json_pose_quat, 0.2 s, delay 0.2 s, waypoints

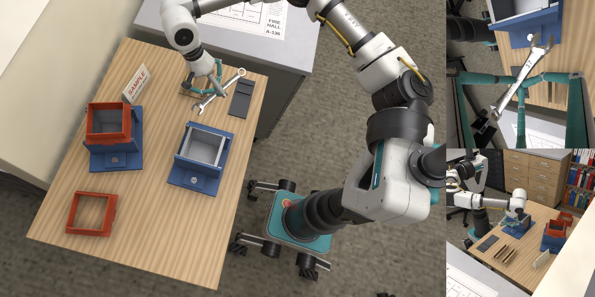R 515 -183 140, -40 -4 -91, 75 -58 -30, 9, tips 0 -15 167, 5 6 164, -7 6 164. Base. Camera 421 319 987, 2 -37 -93, -95 -31 10
{"arm": {"position": [0.515, -0.183, 0.140], "rotation": [0.075, -0.869, -0.450, 0.193], "gripper": 0.009, "thumb": [0.000, -0.015, 0.167], "index": [0.005, 0.006, 0.164], "middle": [-0.007, 0.006, 0.164]}, "base": [0.000, 0.000, 0.000]}

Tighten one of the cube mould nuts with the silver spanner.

{"arm": {"position": [0.504, -0.197, 0.128], "rotation": [0.104, -0.815, -0.533, 0.203], "gripper": 0.001, "thumb": [0.000, -0.006, 0.162], "index": [0.000, 0.000, 0.161], "middle": [-0.002, 0.001, 0.161]}}
